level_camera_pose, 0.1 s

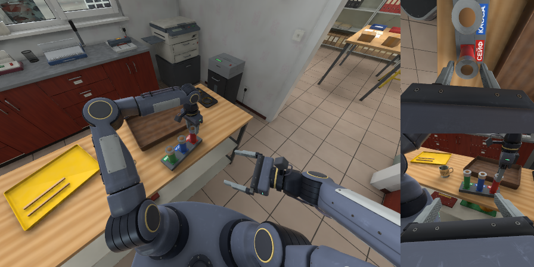R 118 444 208, -82 36 44, 42 -12 90, 110. L -42 553 482, 0 100 1, -72 0 70, 53. Base. Camera 686, 0 78 63, 100 0 0
R530611302418536544542488590110 L490638370500600501428500570053 B500500500

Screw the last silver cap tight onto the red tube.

L489639370500600501404500529052
